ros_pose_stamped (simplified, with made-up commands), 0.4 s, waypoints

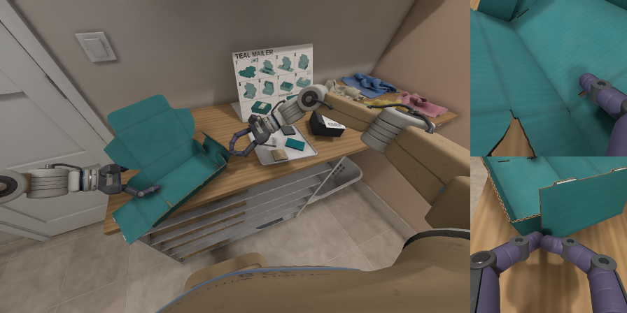R 471 -117 75, 4 85 -53, 99 3 12, 0, tips 0 -12 143, 0 -1 137. L 464 158 29, 21 -82 -53, -95 -3 -32, 68, tips 0 40 146, 0 -44 147. Base. Camera 96 -23 481, 63 -18 -75, -28 -96 0
right_pose: {position: {x: 0.4710, y: -0.1171, z: 0.0747}, orientation: {x: -0.588, y: -0.647, z: -0.374, w: 0.310}}
right_gripper: {position: 0.0000}
right_thumb: {thumb_x: 0.0000, thumb_y: -0.0124, thumb_z: 0.1429}
right_index: {index_x: 0.0000, index_y: -0.0009, index_z: 0.1370}
left_pose: {position: {x: 0.4641, y: 0.1583, z: 0.0289}, orientation: {x: 0.574, y: -0.661, z: 0.433, w: 0.216}}
left_gripper: {position: 0.0679}
left_thumb: {thumb_x: 0.0000, thumb_y: 0.0404, thumb_z: 0.1458}
left_index: {index_x: 0.0000, index_y: -0.0440, index_z: 0.1470}
base: {forward: 0.0000, left: 0.0000, turn_left: 0.000}

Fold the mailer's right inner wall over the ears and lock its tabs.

right_pose: {position: {x: 0.4746, y: -0.1019, z: 0.1363}, orientation: {x: -0.584, y: -0.689, z: -0.317, w: 0.290}}
right_gripper: {position: 0.0689}
right_thumb: {thumb_x: 0.0000, thumb_y: -0.0432, thumb_z: 0.1461}
right_index: {index_x: 0.0000, index_y: 0.0427, index_z: 0.1469}
left_pose: {position: {x: 0.4654, y: 0.1628, z: 0.0229}, orientation: {x: 0.598, y: -0.647, z: 0.430, w: 0.201}}
left_gripper: {position: 0.0816}
left_thumb: {thumb_x: 0.0000, thumb_y: 0.0556, thumb_z: 0.1458}
left_index: {index_x: 0.0000, index_y: -0.0432, index_z: 0.1472}
base: {forward: 0.0001, left: -0.0001, turn_left: -0.001}
